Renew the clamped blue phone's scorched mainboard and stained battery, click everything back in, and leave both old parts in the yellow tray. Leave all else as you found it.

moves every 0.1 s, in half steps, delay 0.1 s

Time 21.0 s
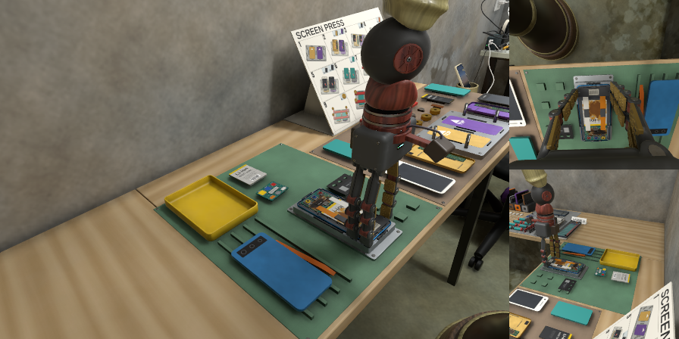C531 R539598358500600500424500435067e580432360

hold
hold
R502494500
R502488500
R502484500
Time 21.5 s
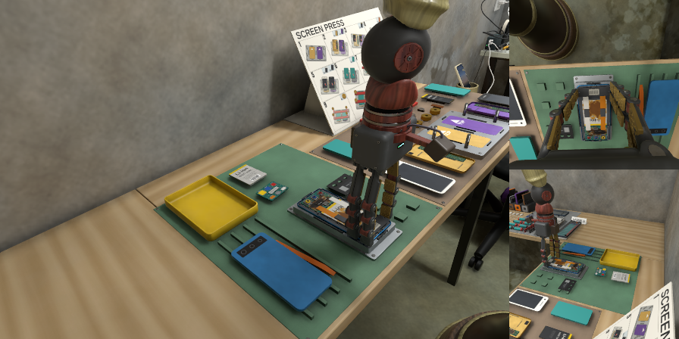C531 R539597358500600500424500435067e580431360

R502484502
R504484502
R502484502
hold
hold
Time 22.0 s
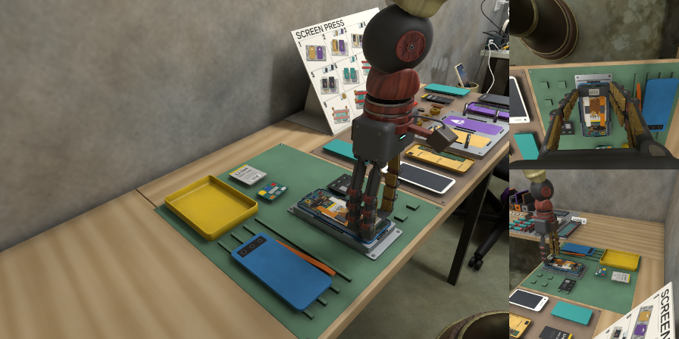C531 R539594358500600500424500435067e582429360

hold
hold
R517494510
R535492522
R552498536
R561504543
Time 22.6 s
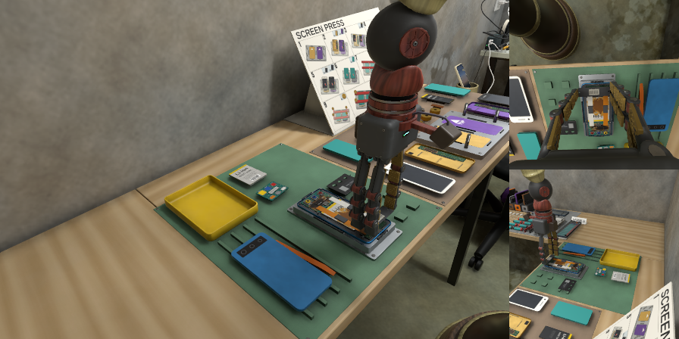C531 R543594360500600500424500435067e584427363

R566506547
R563506545
R552522536
R539538526
R522534514
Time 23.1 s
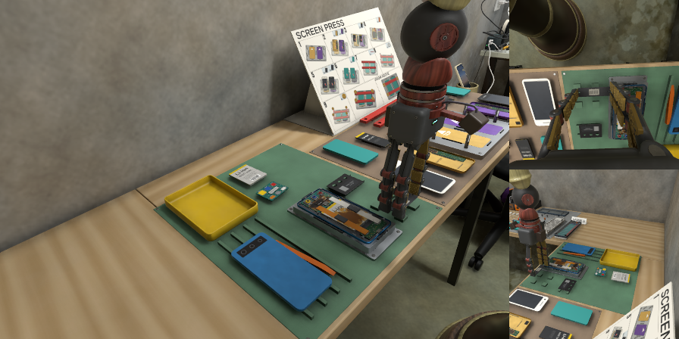C531 R559599371500600500424500435067e585429370

R509520505
R502506502
R502502502500500502510
R504500502500500502508
R502500502500500500500
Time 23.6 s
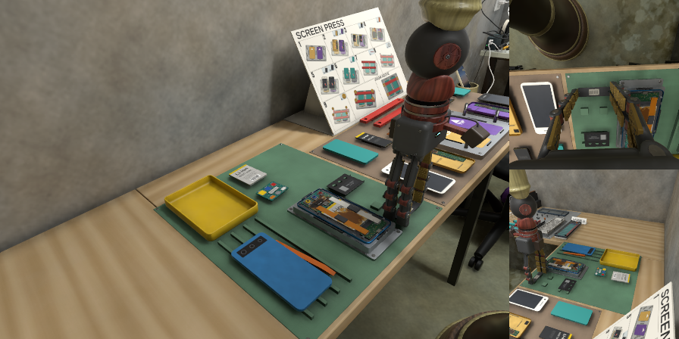C531 R560603372500600500424500435067e584431371

hold
hold
hold
R504496500
hold
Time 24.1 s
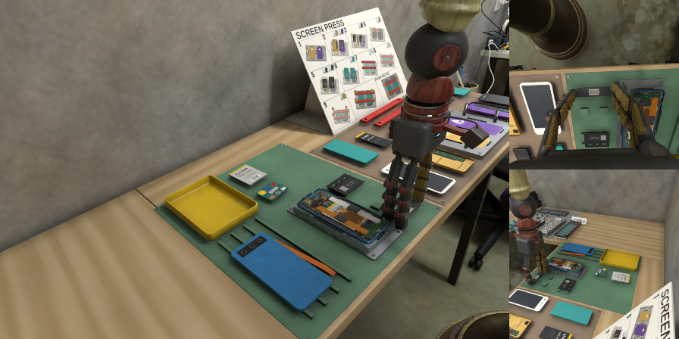C531 R560603372500600500424500435075e583431371

hold
hold
R502490502
R498482500500500500460
R479462496500500500460
R456450489500500500460
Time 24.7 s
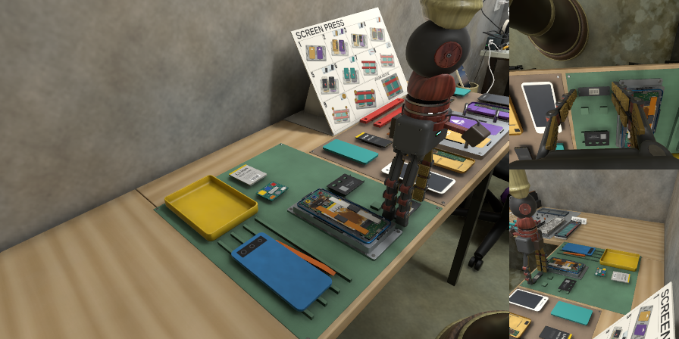C531 R559601372500600500424500435075e585429370

R426460482
R409482478500500500460
R399490479500500500460
R401490479498500500462
R420494483498500502500
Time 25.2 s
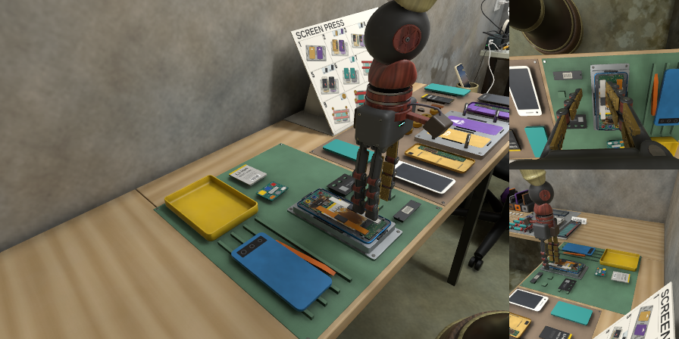C531 R537595367501600500424501435042e580430366

R446502488
R475502493
hold
hold
R502496502
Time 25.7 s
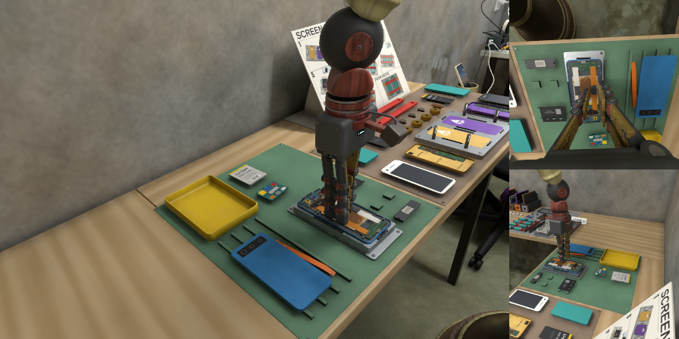C531 R527595365500600500424500435018e577433365

hold
hold
hold
hold
R504504502
R504512502
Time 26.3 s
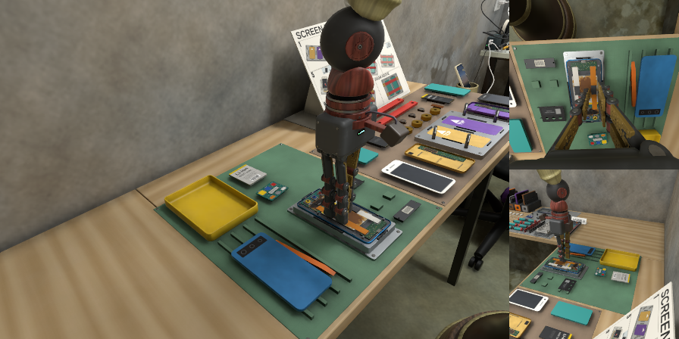C531 R527595365500600500424500435018e577433365

R504514500
R502508500
R502502500
hold
R502500502500500500491
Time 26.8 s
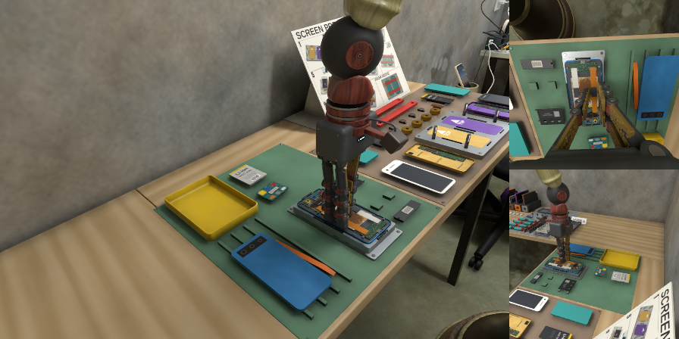C531 R527598365500600500424500435018e576435365

hold
hold
hold
hold
hold
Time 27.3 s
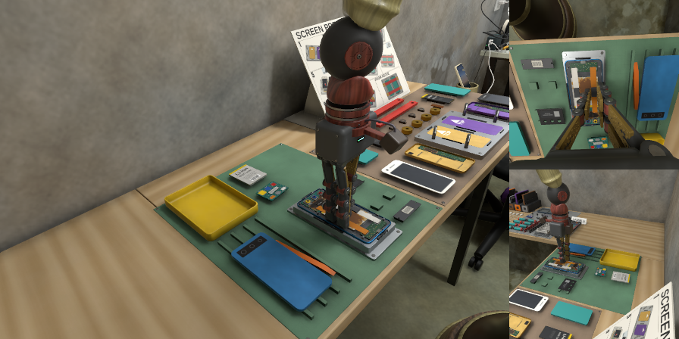C531 R527598365500600500424500435012e576435365

R502496500
R502492500500500502497
R502486502500500502497
R502482502500500500497
R504482502500500500497
R504484502500500500497
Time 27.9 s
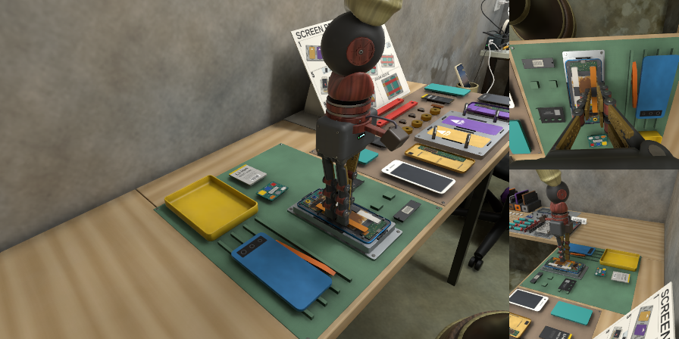C531 R527596365500600500424500435012e577433365

R502488500500500500497
R500492500500500500497
R500496500500500500497
R502496502500500500497
R502496502500500500497
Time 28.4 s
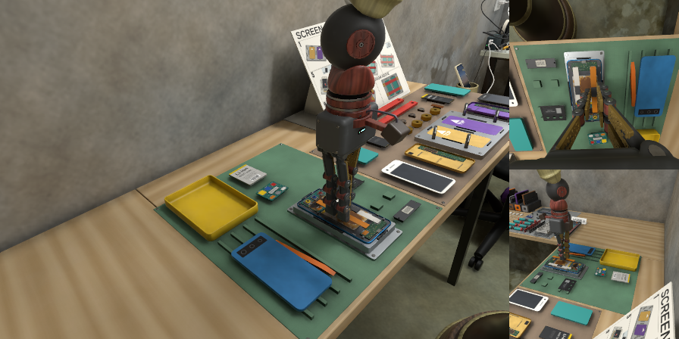C531 R527595365500600500424500435011e578432365

R502496502500500500497
R502496502500500500497
R502496502500500500497
R502496500498500500497
R504498500498500502497
R504498502500500502497
R504496502500500500504
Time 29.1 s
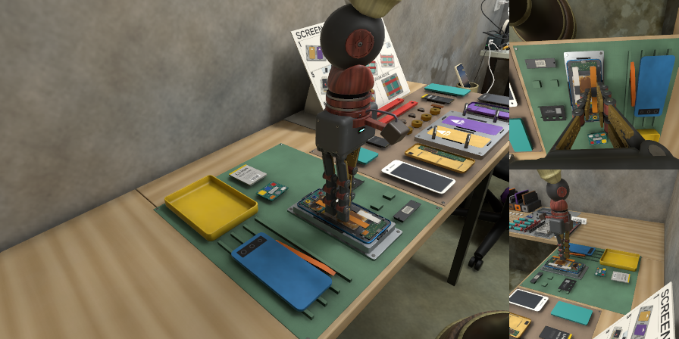C531 R527595365500600500424500435011e578432365

R500494514
R496492537
R493492565500500500510
R491494584500500500503
R497498561
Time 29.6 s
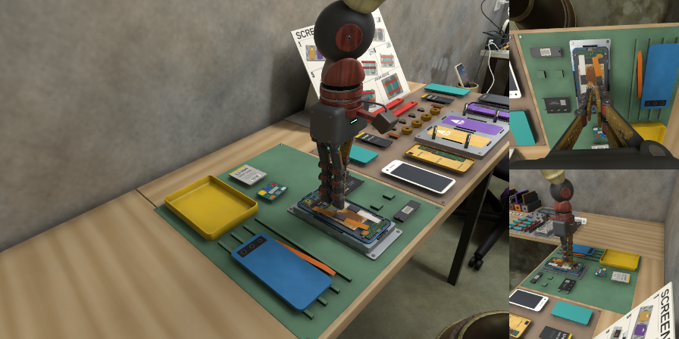C531 R525594376500600499424500435006e577433372

hold
hold
hold
R502496500
hold
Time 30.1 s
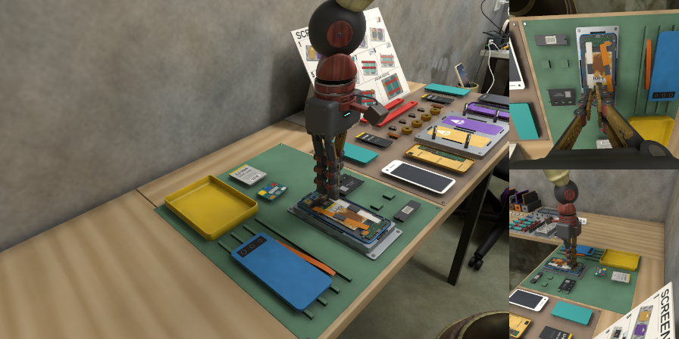C531 R525594379500600500424500435007e577433374

R502496502500500500511
R505498489500496500500
R505498475500490500500
R507502457500484500500
R508504447500480502500
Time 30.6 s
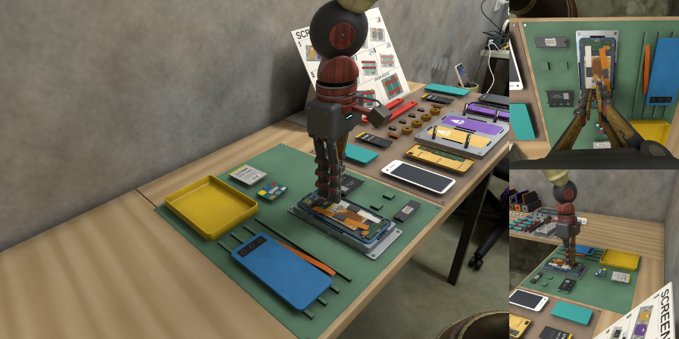C531 R526594374500600500428500430014e577433371

R508504449500480500500
R506502463500484500500
R504500479
hold
hold
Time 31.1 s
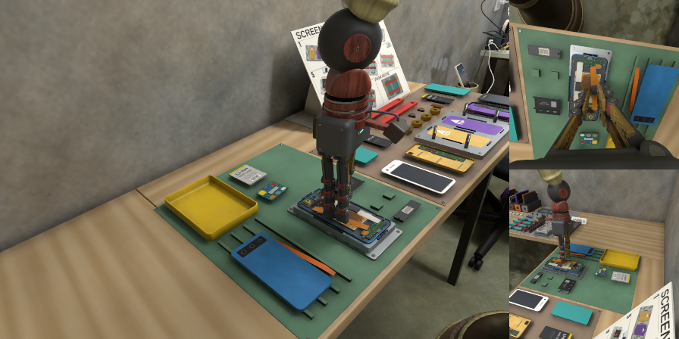C531 R527596366500600500437500423018e577433365

R502504502
R502508502
R504510500
R502506500
hold
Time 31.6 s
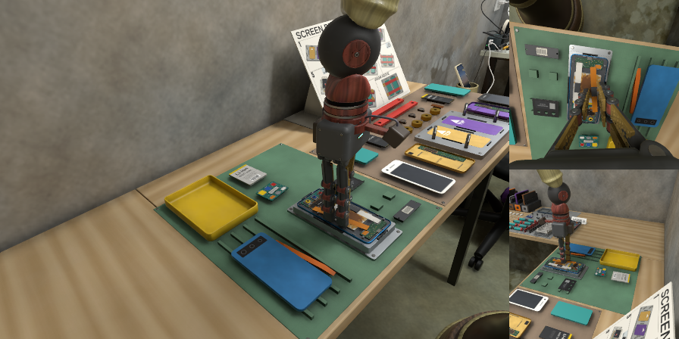C531 R527598366500600500436500423018e576435365

R502500502
R502500502500500500491
hold
hold
hold
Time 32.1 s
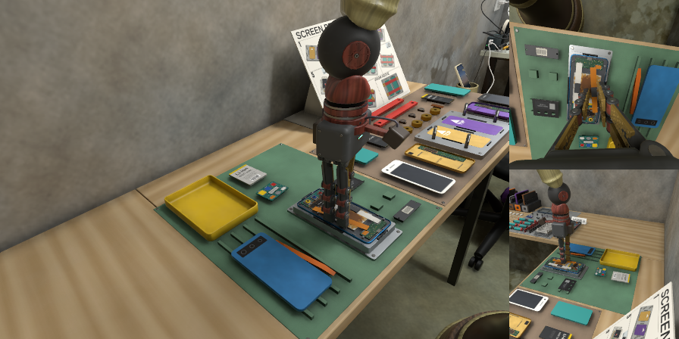C531 R527598366501600500436501423018e576435365

hold
hold
hold
R502494502
R502488502500500502497
R502480502
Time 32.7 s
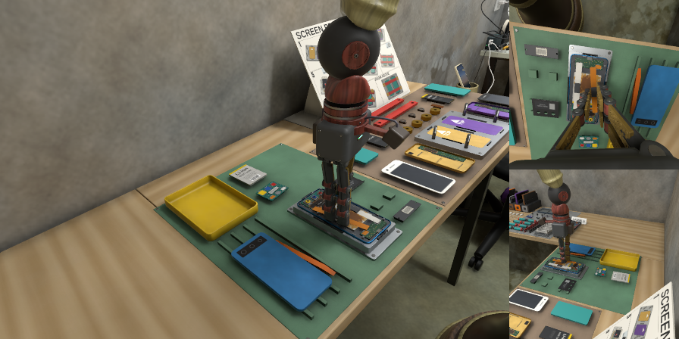C531 R526598366500600500436500423012e576435365

R504476500
hold
hold
R502496502
hold
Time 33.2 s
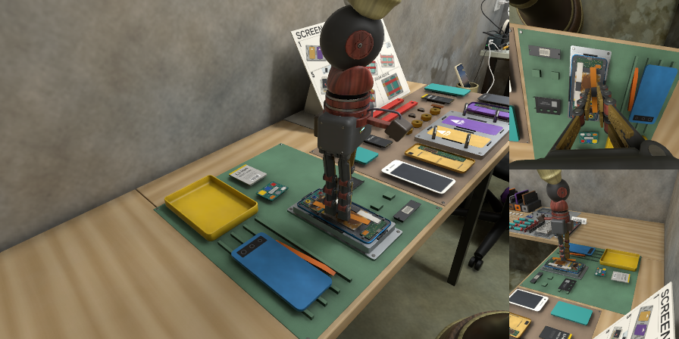C531 R527595366500600500436500423011e577433365

R502496502
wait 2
R499494524500502500500
R496490551500504500500
R493492579498508500500
R491498598500510500500
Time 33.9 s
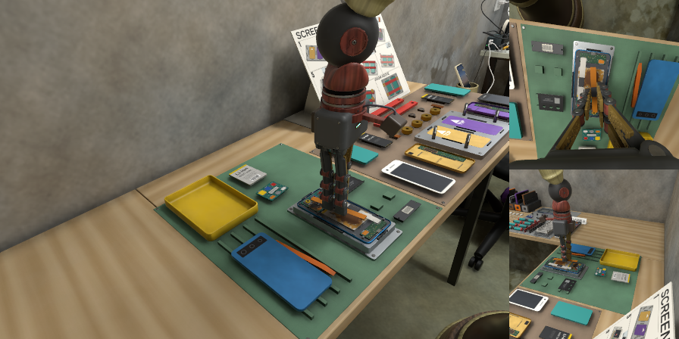C531 R526594372500600500435500424011e577433371

R488504606500510500500
R488504604500510500500
R490502604502510500500
R490498604502510500500
R491496596502508502500
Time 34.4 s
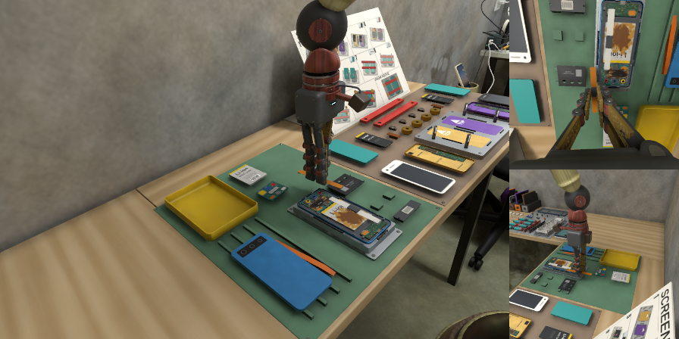C531 R522596399500600499428500431011e577437388

R492500585502508502500
R495524565502506500500
R497546545
R500542522
R499520506
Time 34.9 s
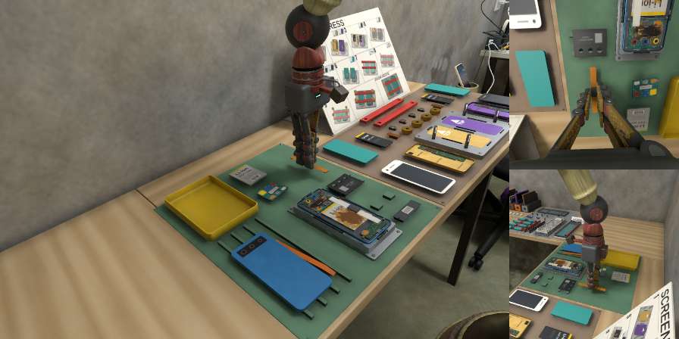C531 R520602417501600499425500434011e574445397

R502506500
R504502498500502502506
hold
R502498500500500500500
hold
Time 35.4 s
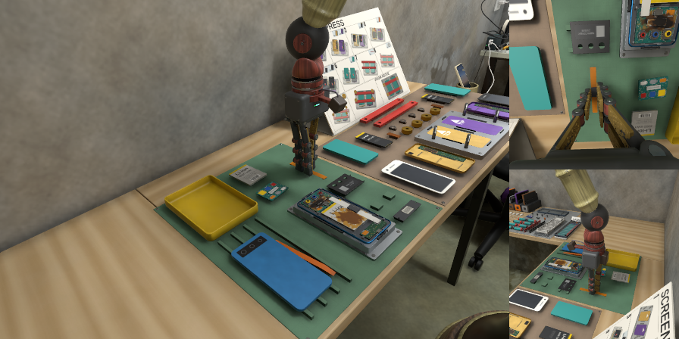C531 R520604417500600500424500435011e574446397

hold
R502498502
R502498502
hold
hold
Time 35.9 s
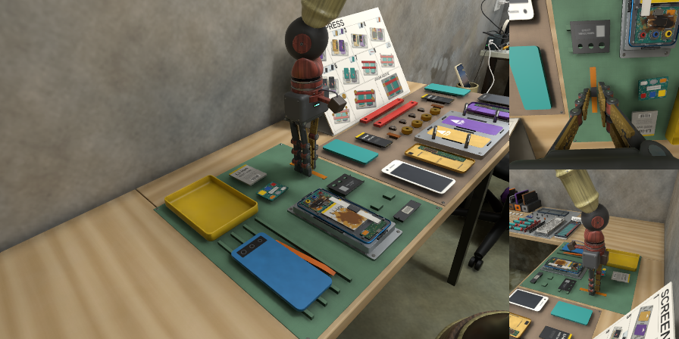C531 R520604417500600500424500435018e574446397

R502490502
R504480498
R508458479
R517442456
R524456431
R531482416
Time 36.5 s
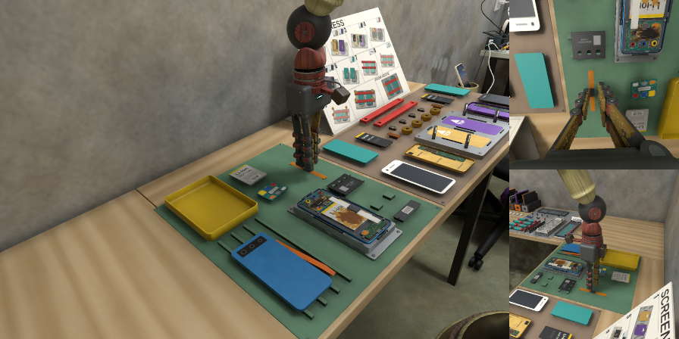C531 R521596411500600500424500435018e578437391

R532498408
R528496408
R532494408
R532490408
R530490414
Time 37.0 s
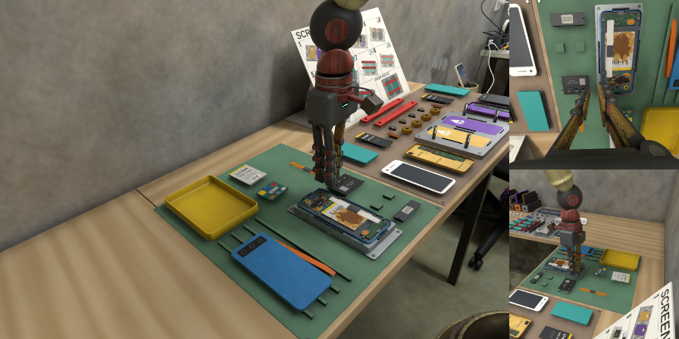C531 R529595387500600501424500435018e579432377

R526496425
R520502443498502500500
R512506462
R508504483
hold
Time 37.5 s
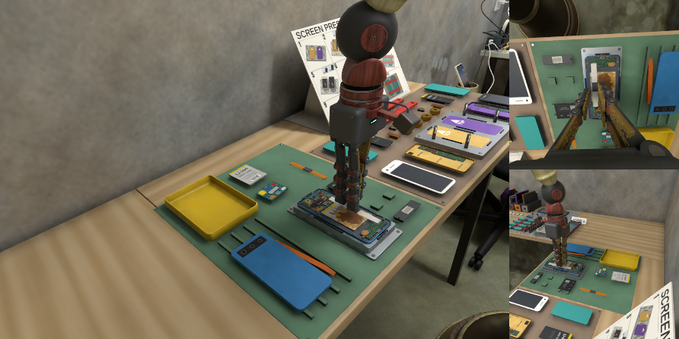C531 R534595371500600500424500435018e580431369

hold
R504496502
hold
hold
R502506500
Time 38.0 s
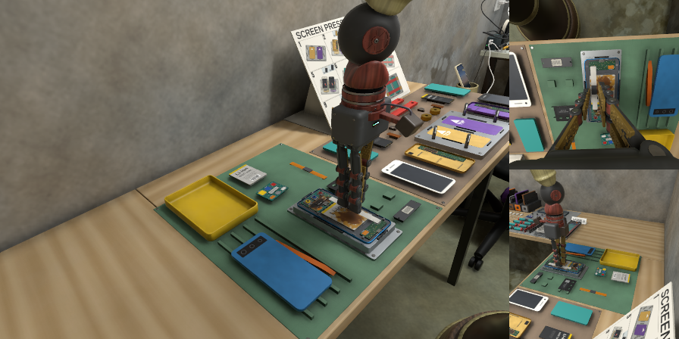C531 R534595371500600500424500435018e580431369

R502512500
R502514500
R500506502
R502502502
hold
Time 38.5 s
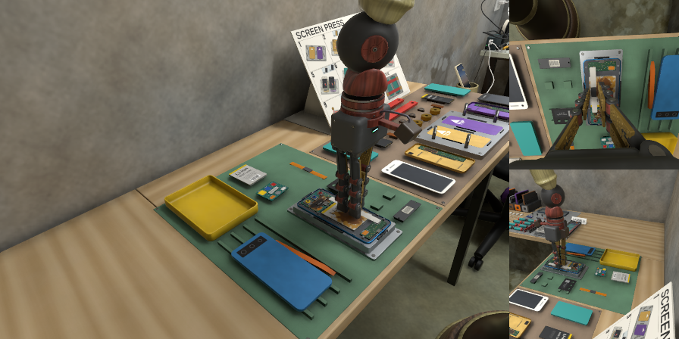C531 R534598371500600500424500435017e579433369

hold
R502500502500500500491
hold
hold
hold
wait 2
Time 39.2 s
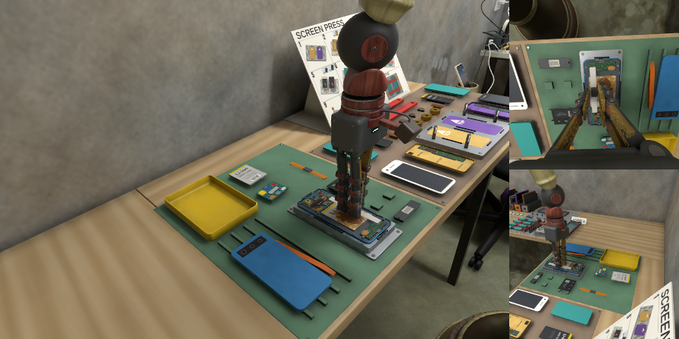C531 R534598371500600499424500435017e579433369

hold
hold
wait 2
R502498502500500500497
R502494502500500500497
R502490502500500500497
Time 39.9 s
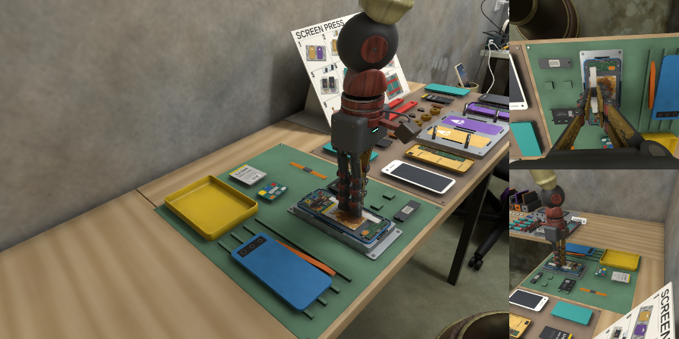C531 R534598371500600500424500435011e579433369

R502484500500500500504
R502482500
R502484502
R504486502
hold
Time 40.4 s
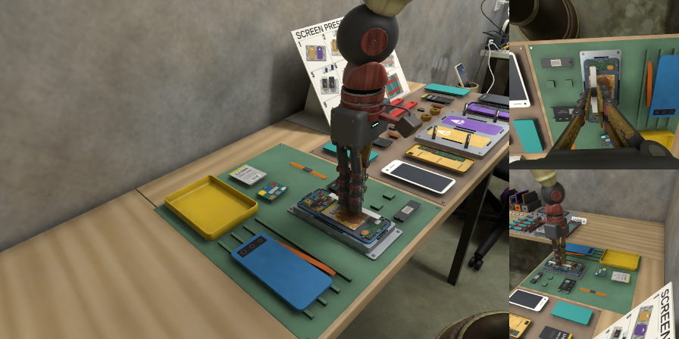C531 R534595371500600500424500435011e580431369

hold
hold
hold
R499492524
R494490551
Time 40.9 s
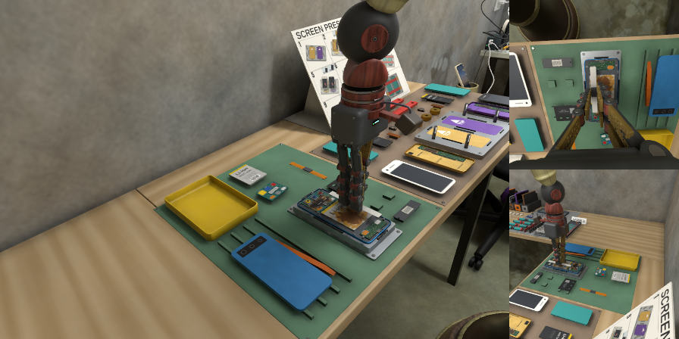C531 R534594372500600500424500435011e580430370

R489492582
R489500598
R486504606
R486504606
R486502604
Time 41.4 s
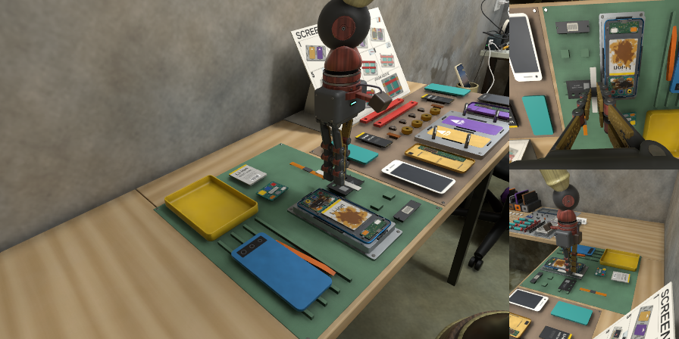C531 R530595397501600498424499435011e580433385

R487498602
R489496596
R490500588502498502500
R493526565
R495546545
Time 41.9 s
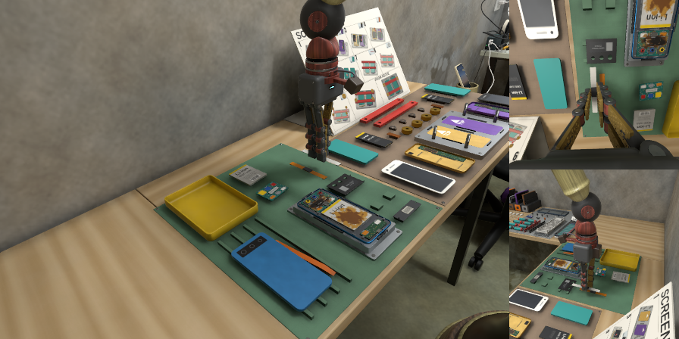C531 R527597420500600499424499435011e579439399

R499542522
R501520506
R502506498
R504500498502500500510
R502500500500500500506
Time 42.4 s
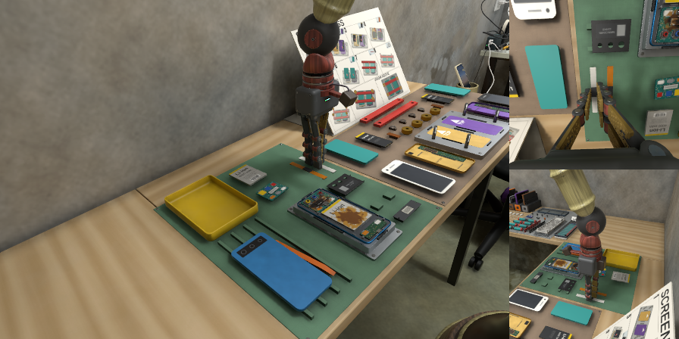C531 R526604423500600500424500435011e577444401

hold
hold
hold
hold
hold
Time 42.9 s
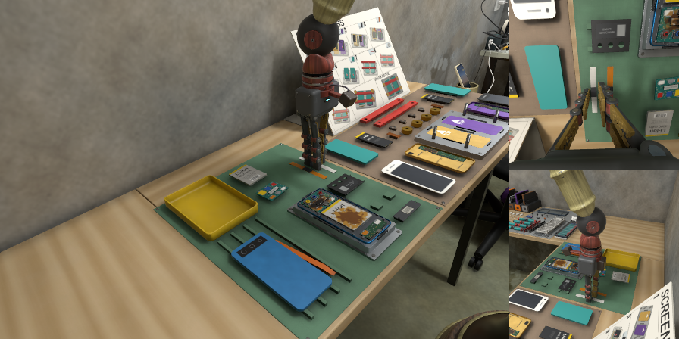C531 R526604423500600500424500435017e577445401

hold
R502490500
R504482498500500500540
R504474479502500500540
R503472457502500500540
R504466429502502498540
R504462413504500496540
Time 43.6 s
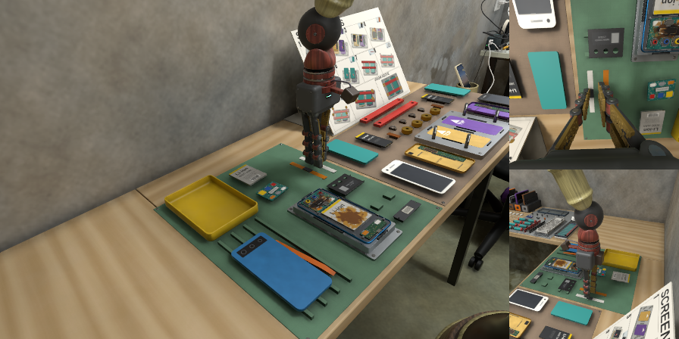C531 R526600417500600501424501435018e578439395

R505474405503500494540
R503490405504500496540
R504498407504500496540
R504496409502500496540
R506494407502500496533
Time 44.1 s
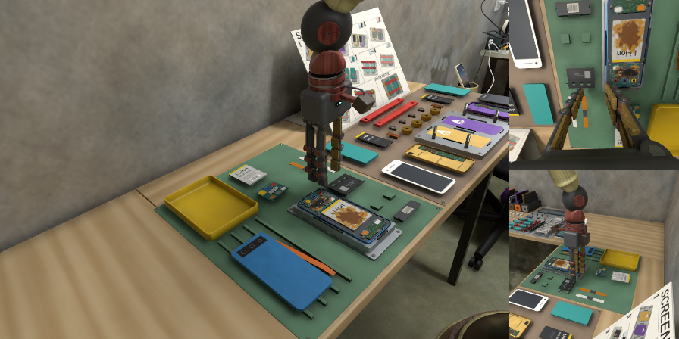C531 R527596392505600505424507435055e577435378

R506492409502500496500
R504496415502500496500
R504498425502500496500
R504504443
R502506462
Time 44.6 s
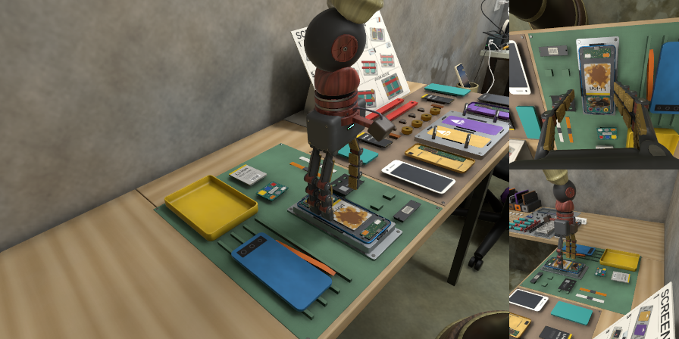C531 R528595370509599508425512435084e575436364

R504504481500502500500
hold
hold
hold
R502510502
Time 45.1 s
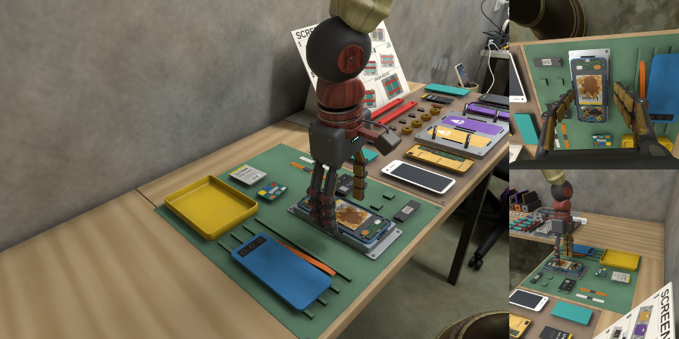C531 R528597366509599508424512436084e575436362

R502520500
R502522500
R500512500498498500500
R504506502
R504500502500500500500
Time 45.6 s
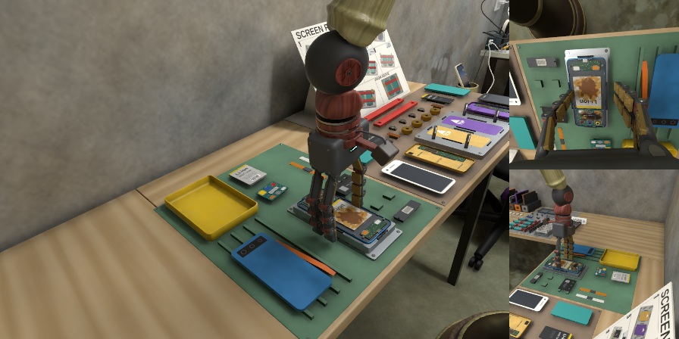C531 R527601366509599507425512435084e573440362

hold
hold
R502498500
R500498498
R496498496
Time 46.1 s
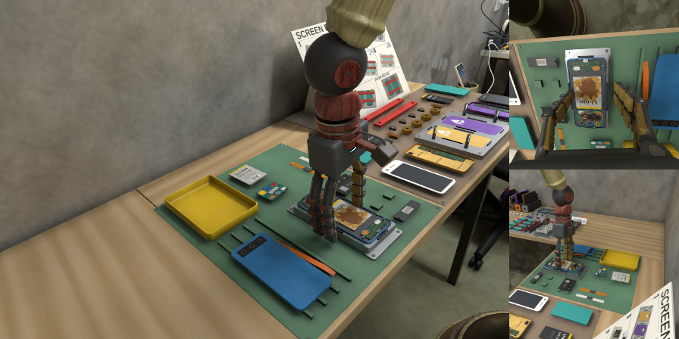C531 R527601366510599508425513435084e573440362

R493498493
R495496494
R495492494
R496488496
R496488496
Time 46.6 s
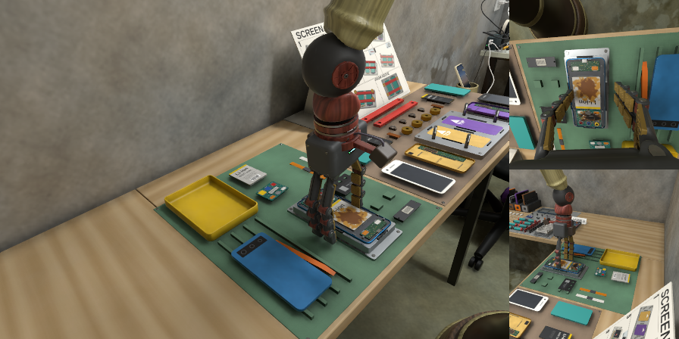C531 R527601365510599508425513435085e573440361

R496488498
R498492498
R502492502
R507492505
R507492505
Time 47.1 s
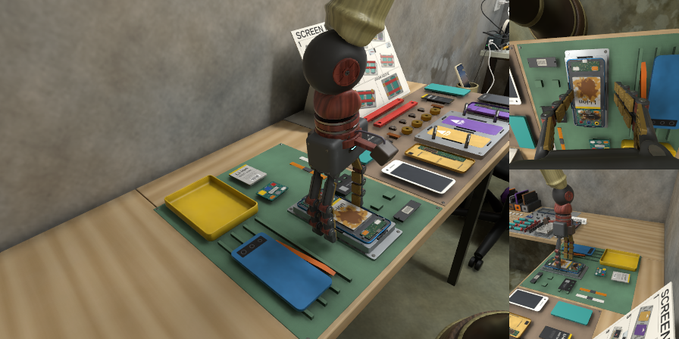C531 R527600365510599508425513435084e573439362

hold
R504496504
hold
hold
hold
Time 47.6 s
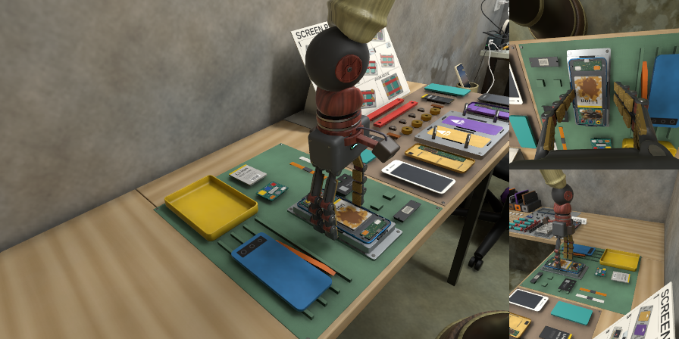C531 R528600366509599508425512435084e574439362

R504490502491500511500
R506486503482500520477
R511484511486500516500
R514488513
R511494509
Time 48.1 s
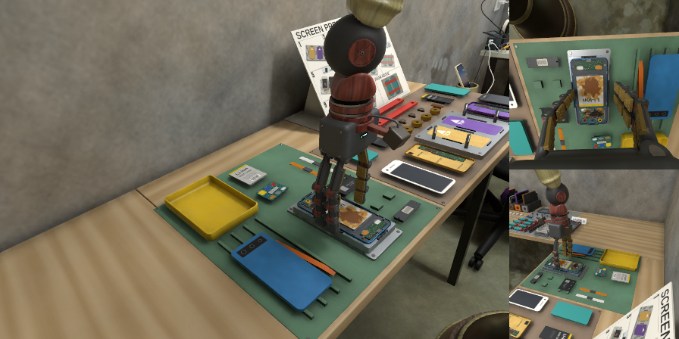C531 R529597368500600499424499435084e578434367

R507498505
R504504504
R504506502500500500473
hold
hold
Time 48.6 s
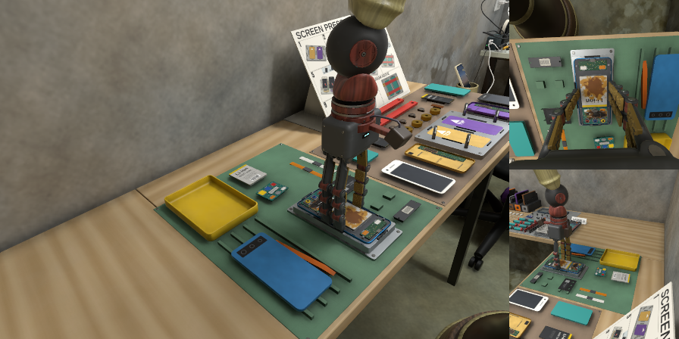C531 R530598368501600500424500435055e577435367

R502500500
hold
R502496500500500502495
R502490500
R502480500
R502474502
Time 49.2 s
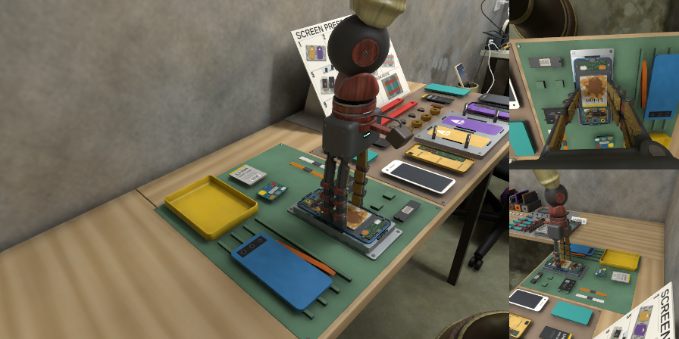C531 R530598368500600500424500435055e578433367

R504480502
hold
hold
hold
R479492510
